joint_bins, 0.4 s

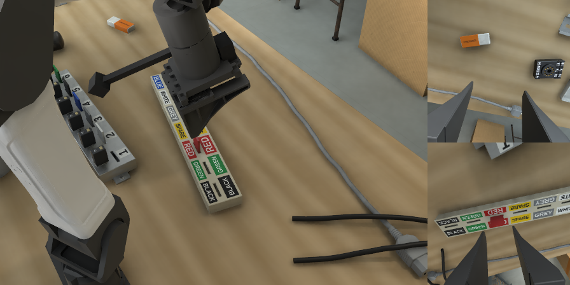R joints 28 -9 122 55 97 40, 273 -181 76, 24 -2 -97, 23 97 4, 41. L joints 0 24 78 78 89 1, 396 295 111, 1 -2 -100, -2 100 -2, 75. Camera 25 -660 565, 37 61 -70, 84 -55 -4

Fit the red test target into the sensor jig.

130 135 135 116 136 130 139 128 128 128 128 128 128 255
